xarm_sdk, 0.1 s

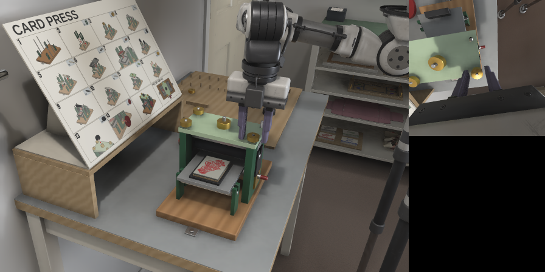R 500 424 184, -1 0 -100, -100 -6 1, 35. Base. Camera 357 1095 550, 30 -82 -48, -93 -37 4
arm.set_servo_cartesian([500.3, 424.4, 183.9, 179.6, 0.1, -86.6])
arm.set_gripper_position(271)
base.move(0.0, 0.0, 0.0)

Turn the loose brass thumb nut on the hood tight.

arm.set_servo_cartesian([500.6, 424.3, 183.8, 179.6, 0.1, -86.7])
arm.set_gripper_position(94)
base.move(-0.1, -0.1, 0.0)
